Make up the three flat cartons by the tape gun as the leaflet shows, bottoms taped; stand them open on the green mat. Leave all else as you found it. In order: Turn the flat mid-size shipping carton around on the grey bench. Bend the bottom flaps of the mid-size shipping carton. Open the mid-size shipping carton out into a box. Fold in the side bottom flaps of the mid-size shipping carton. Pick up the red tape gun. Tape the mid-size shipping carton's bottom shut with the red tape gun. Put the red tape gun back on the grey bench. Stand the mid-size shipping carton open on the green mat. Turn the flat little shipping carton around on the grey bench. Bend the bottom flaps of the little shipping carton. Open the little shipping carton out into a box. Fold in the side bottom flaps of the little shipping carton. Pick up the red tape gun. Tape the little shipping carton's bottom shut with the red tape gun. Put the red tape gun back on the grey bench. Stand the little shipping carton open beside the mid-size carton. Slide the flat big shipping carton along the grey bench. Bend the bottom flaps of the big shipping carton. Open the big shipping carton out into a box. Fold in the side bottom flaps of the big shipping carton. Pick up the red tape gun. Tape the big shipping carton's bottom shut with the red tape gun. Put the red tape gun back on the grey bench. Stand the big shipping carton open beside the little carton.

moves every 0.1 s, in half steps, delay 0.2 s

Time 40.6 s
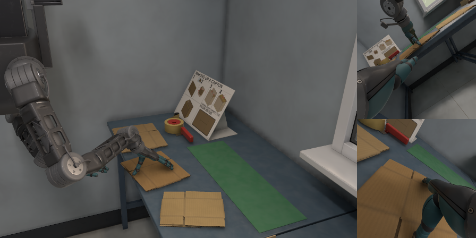C524 R466709574492600497594509532096t499477615i527644597m509654600r482645597e407650485 L396722569528596510410530468029t556396575i527357597m505347602r483355597e305661627

L494502499
L490502499
hold
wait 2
R495518486500518504500
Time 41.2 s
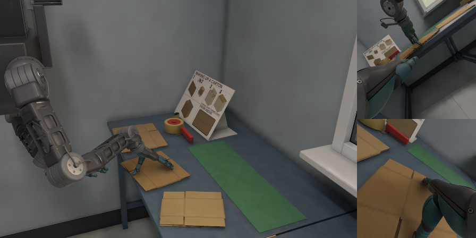C524 R466709574492600497594509532096t499477615i527644597m509654600r482645597e407650485 L395722569528596510410530468029t556396575i527357597m505347602r483355597e304661627

R500518476500530504500e492506503
R494518473500534502500
R484518474500528502500
R464520477
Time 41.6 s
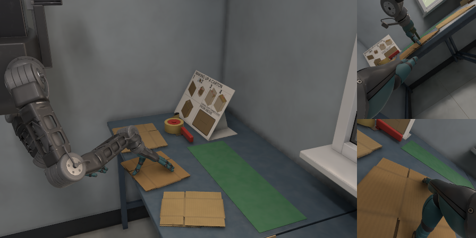C524 R467709572491600498597509521096t500477616i527644597m509654600r482645597e407651485 L395722570528596510410530468029t556396575i527357597m505347602r483355597e304661627

R446522477
R434522476t503493498m496500501
R434524478t503492497m496498503
R453522484m496496505
